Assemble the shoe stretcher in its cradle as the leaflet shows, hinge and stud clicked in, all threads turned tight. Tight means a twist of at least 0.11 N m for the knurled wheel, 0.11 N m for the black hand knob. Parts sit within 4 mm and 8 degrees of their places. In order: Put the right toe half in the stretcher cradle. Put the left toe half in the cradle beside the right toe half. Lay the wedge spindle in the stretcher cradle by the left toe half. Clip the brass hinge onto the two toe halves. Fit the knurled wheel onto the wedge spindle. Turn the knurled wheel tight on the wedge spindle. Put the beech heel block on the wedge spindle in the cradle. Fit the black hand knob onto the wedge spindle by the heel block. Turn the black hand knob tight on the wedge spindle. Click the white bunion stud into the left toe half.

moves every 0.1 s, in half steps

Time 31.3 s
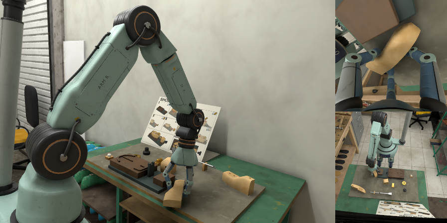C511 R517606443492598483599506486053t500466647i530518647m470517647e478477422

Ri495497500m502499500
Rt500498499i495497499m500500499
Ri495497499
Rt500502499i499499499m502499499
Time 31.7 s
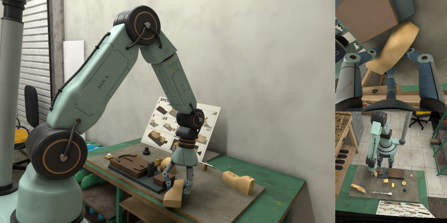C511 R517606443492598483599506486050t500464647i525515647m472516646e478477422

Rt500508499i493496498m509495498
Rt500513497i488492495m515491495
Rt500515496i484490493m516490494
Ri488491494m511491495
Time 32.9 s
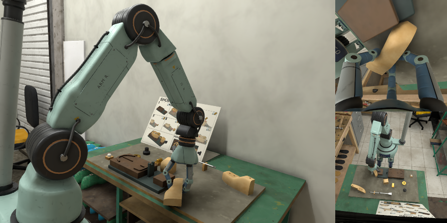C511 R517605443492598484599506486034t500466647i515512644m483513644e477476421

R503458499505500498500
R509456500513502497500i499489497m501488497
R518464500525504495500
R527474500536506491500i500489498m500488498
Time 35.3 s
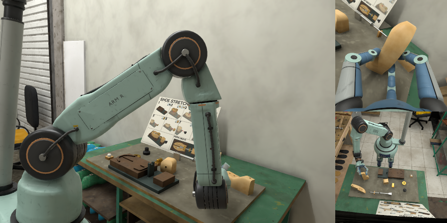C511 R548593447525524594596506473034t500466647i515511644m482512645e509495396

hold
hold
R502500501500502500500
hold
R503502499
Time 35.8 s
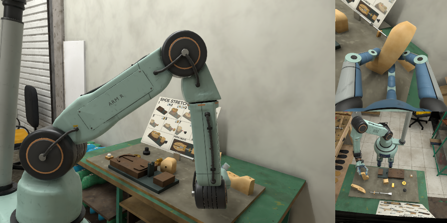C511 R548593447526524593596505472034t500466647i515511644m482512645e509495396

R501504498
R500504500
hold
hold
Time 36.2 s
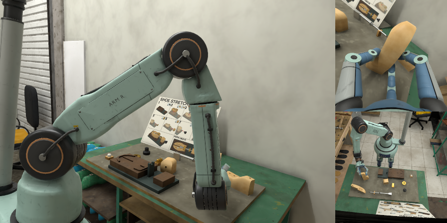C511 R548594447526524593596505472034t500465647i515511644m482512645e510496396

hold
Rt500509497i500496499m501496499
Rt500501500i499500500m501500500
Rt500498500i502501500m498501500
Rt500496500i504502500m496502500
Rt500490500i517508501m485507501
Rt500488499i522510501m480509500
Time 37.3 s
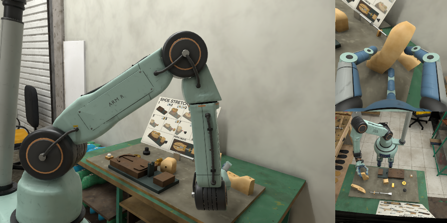C511 R548593446526524593596505472068t500457647i536521647m464521647e509496395

R491492469
R489490463
R487488460496496500500
R483484462488490501500
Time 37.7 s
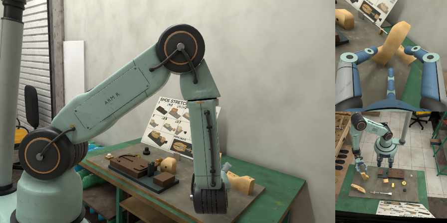C511 R545591438524526593596505474068t500458647i536521647m463521647e508493390

R475482470476474499500
R468480479462458499500
R466478487452446498500
R463478493445438493500
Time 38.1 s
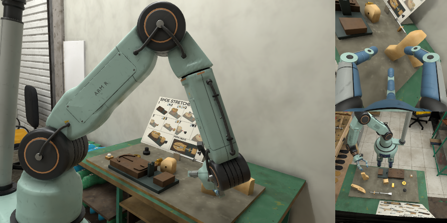C511 R537587433495553585600500506068t500458647i536521647m463521647e497483390

R467480495446436487500
R470482496451434482500
R471484499455432478500
R472484502459430475500
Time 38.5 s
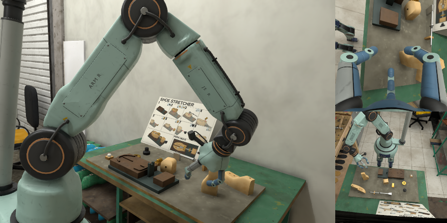C511 R529585431471581551584496554068t500458647i536521647m463521647e486475398

R471486504463428470500
R472486506470426470500
R474488507475424470500
R474490507481424470500
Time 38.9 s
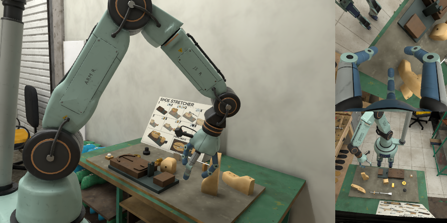C511 R523582431473595516542497591068t500458647i536521647m463521647e475470405

R476492508487422473500
R479494507490420475500
R480496508493420479500
R483496512495420484500
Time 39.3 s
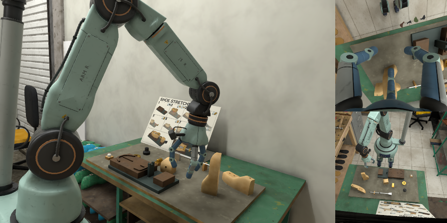C511 R519581432488599497482501598068t500458647i536521647m463521647e465467407

R487498513496420489500
R488500514496416494500
R491502513492416498500
R493504514488420501500
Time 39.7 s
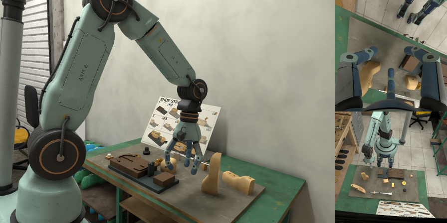C511 R517582435496599487427506568068t500458647i536521647m463521647e462466408

R496506518486420502500
R499506520482420504500
R501508521478422504500
R503512521472424502500
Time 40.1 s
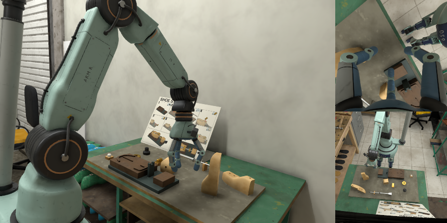C511 R518583438506596472401510512068t500458647i536521647m463521647e463467412

R504512522467424499500
R506514523462426495500
R510516525461428489500
R511516523459432484500
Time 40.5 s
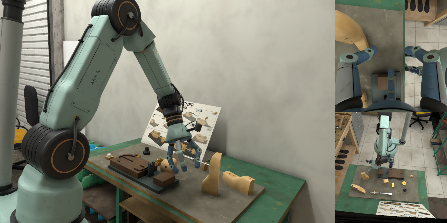C511 R520586443531584455411509455068t500458647i536521647m463521647e464471422

R513518524460432478500
R516520526461432471500
R521522526462438468500
R523524525467442463500
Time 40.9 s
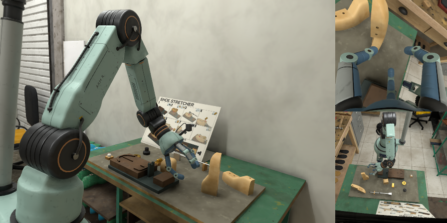C511 R525589448564563456440505420068t500458647i536521647m463521647e464477434

R522522522474448467500
R517516515483462476500
R510510507490478484500
R505504503496490491500
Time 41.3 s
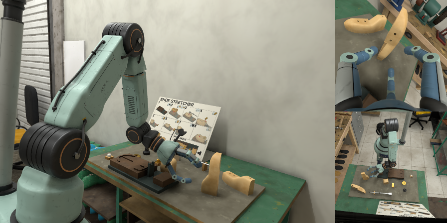C511 R529592452585543471467500406068t500458647i536521647m463521647e465484443

hold
hold
hold
hold
R514506494
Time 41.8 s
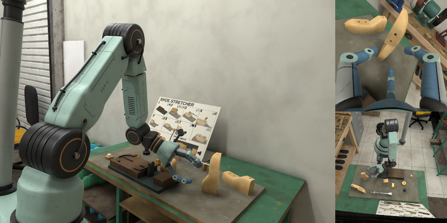C511 R530592452586542472469500405068t500458647i536521647m463521647e466484444

R529514487500502500500
R534516486
R530514488
R525512490
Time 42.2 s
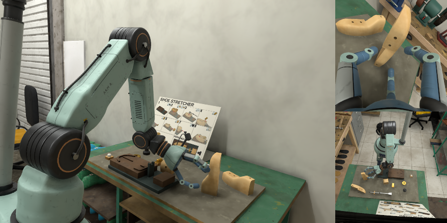C511 R537595450586542471468500405068t500458647i536521647m463521647e470487444

R522512491
R523512494
R521510493
R511506496
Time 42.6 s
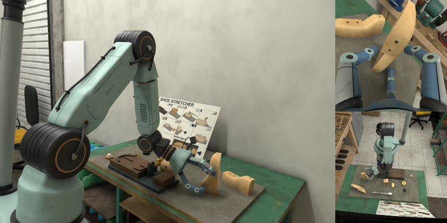C511 R541598448586542471468500405068t500458647i536521647m463521647e474489444

R503502499
R500500500
Rt500505500i496497500m505498500
hold
Rt500505500i496497500m505497500
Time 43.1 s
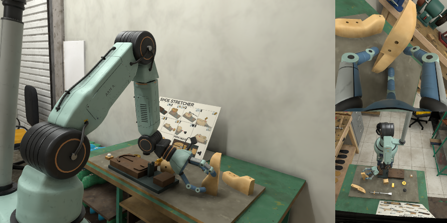C511 R541598448586542471468500405061t500461647i534519647m466520647e474489444

Rt500505500i495498500m505497500
Rt500505500i495498500m505497500
Rt500505500i495498500m505497500
Rt500505500i496497500m505497500
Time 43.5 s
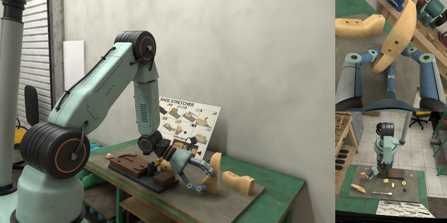C511 R541598448586542471468500405049t500467647i528517647m472516647e474489444

Rt500505500i496497500m505497500
Rt500505500i496497500m505497500
Rt500501500i499500500m505497500
Rm505497500
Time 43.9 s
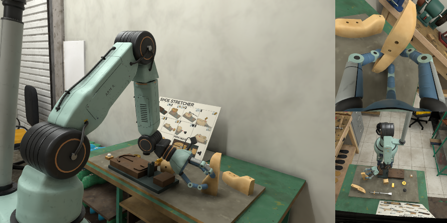C511 R541598448586542471468500405041t500471647i526515647m478513647e474489444

Ri501500500m505497500
Rm505497500
Rm505497500
Rt500506498i494496498m505497497
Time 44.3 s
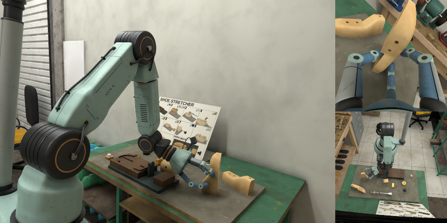C511 R541598448586542471468500405039t500470647i526516647m482511647e474489444

Rt500510497i489493496m509494495
Rt500514495i485491494m512492492
Ri489492495m510491494
Rt500514495i492492496
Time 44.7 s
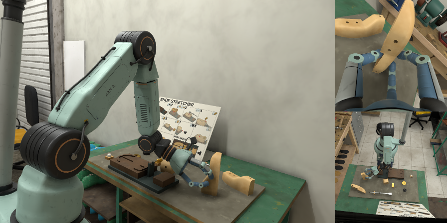C511 R541598448586542471468500405029t500471647i517513644m487511645e474489444

Rt500513496i498493498m506490496
Ri498492499m505489496
hold
Ri499492498m504488496
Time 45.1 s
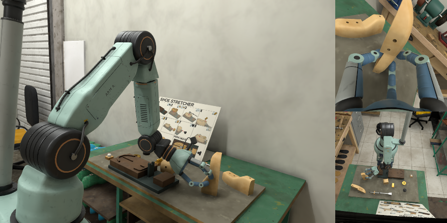C511 R541598448586542471468500405028t500471647i517512645m488510645e474489444

R500496500
R500480500t500514495m503488496
R496462503505504498500
R483458512523516498500i500493499m502488496
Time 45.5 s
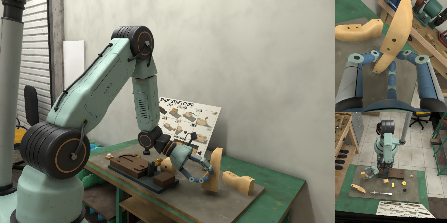C511 R541592448585542470465504406028t500470647i517512644m488510645e473486442

R469464522541526498500
R461470530549534496500
R461474530552536495500
R461478530552538495500i501492499
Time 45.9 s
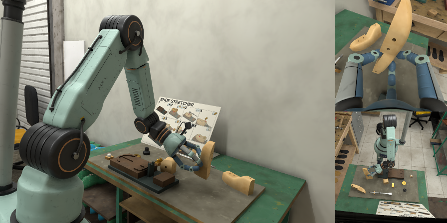C511 R532586455579552467444538426028t500470647i518512645m488510645e465480437

R461482530552540495500
R461484530550540494500
R461486530549542496500
R462486528547544495500
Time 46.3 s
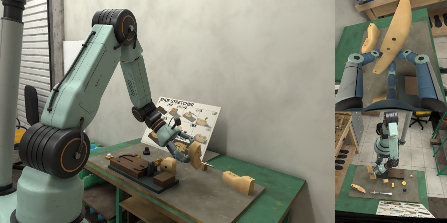C511 R523583461571561465429562466029t500470647i518511645m488510645e461476435

R462488528546544494500
R460490527544546493500
R462490528544548493500
R462492528541548494500
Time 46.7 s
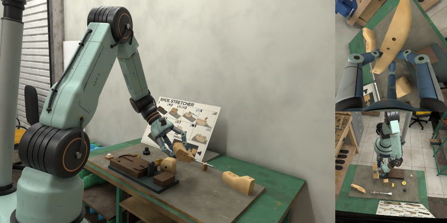C511 R514581467562570464430570515029t500470647i518511645m488510645e458475434

R462492528541550494500t500515494m501488497
R462494528537552494500
R462496528537552494500
R462496526535552493500
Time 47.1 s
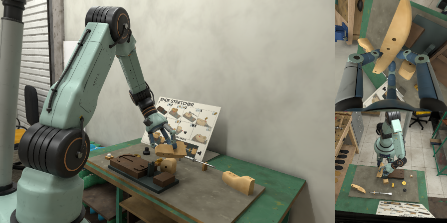C511 R506581473553577463446564555029t500470647i518511645m488510645e456475434

R462496523533554492500
R460498527531556491500
R462500528530556493500
R462502528529558492500
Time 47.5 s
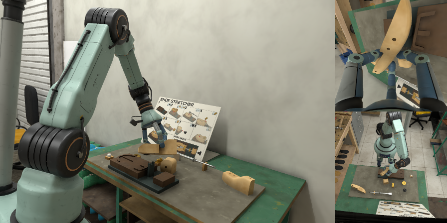C511 R496580479541583462485547587029t500470647i518511645m488510645e455476436

R461502525527558491500
R461504525526558493500
R461508525523558494500
R461510525521560493500
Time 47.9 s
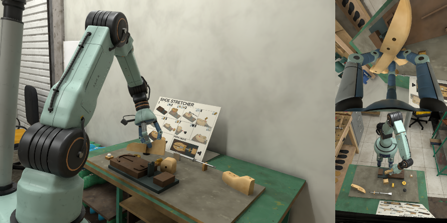C511 R487582485529588463529529591029t500470647i518511645m488510645e454477439

R461512525520560492500
R461516525520560492500
R464520522517556493500
R479530514511536496500
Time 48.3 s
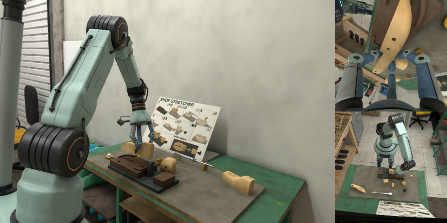C511 R479585490520591464564516575029t500470647i519511645m488510645e454480442

R495536506504514500500
R501524503
hold
R500500500
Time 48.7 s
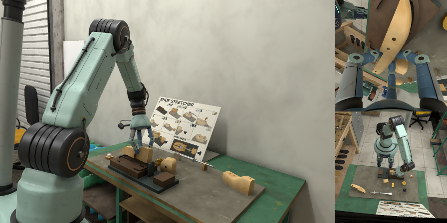C511 R479590491518592464568514571029t500470647i519511645m488510645e454482445

hold
hold
R501504503499502497500
R501510503
R501514503499502497500
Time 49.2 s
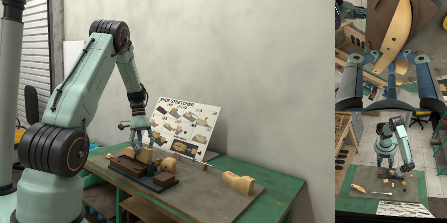C511 R479591491518591464569514571029t500470647i519511645m488510645e454482446

R502514501
R504508502
R504502500
R503500499505500498500
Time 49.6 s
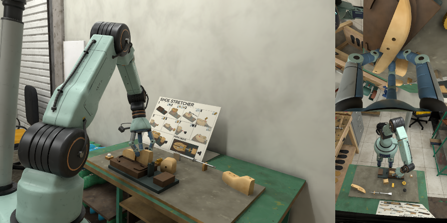C511 R479594491519591464570514570029t500470647i519511645m488510645e455484447

R499500497510500494500
R496500496511500492500
R496500496511500492500
R495500497512500490500
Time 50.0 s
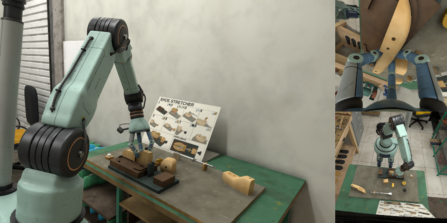C511 R479594491524593471570504571029t500470647i519511645m488509645e453480444

R495500497509500491500
R497500496504500496500
hold
R500500500
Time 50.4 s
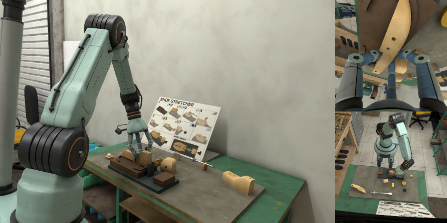C511 R479594490528593475570498571029t500470647i519511645m488509645e452479442

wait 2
Rt500510496i500496499m502495498
Rt500502500i500499500m500498500
Rt500498500i501501500m499501500
Rt500496500i503502500m496501500
Rt500494499i507504500m491504500
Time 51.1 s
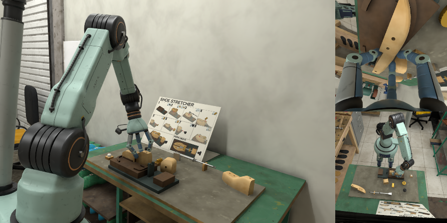C511 R479594490528593475570498571034t500467647i520512645m486511645e452479442

Rt500492499i510505501m481508501
Rt500498499m484507501
Rt500502500m490504501
Ri503501501
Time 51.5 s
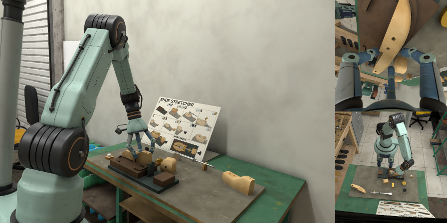C511 R479594490528593475570498571053t500464646i529517646m470518646e452479442

hold
hold
hold
R500486500
R500470500t500494500i506504500m494503500
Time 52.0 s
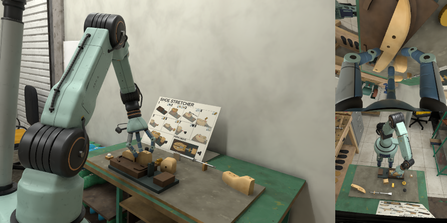C511 R479592490528593475570498571054t500465646i530517647m470518646e452479441

R503454504501502498500t500493500
R512444504502508496500
R548454493505522494500
R589470478506534492500
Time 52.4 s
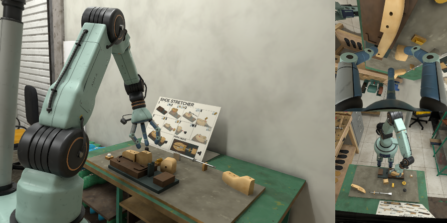C511 R486582489528592474578494562067t500458646i536521647m464520646e453475436

R611482471507540490500
R614488472511542487500
R615496471512544486500
R614502470512544486500
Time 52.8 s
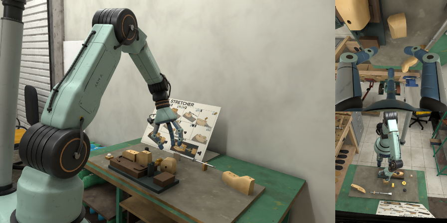C511 R508579483527592473592484537067t500458646i536521647m464521646e461476434

R615506471510544485500
R615510471507542486500
R615516471507542486500
R614520470506542487500
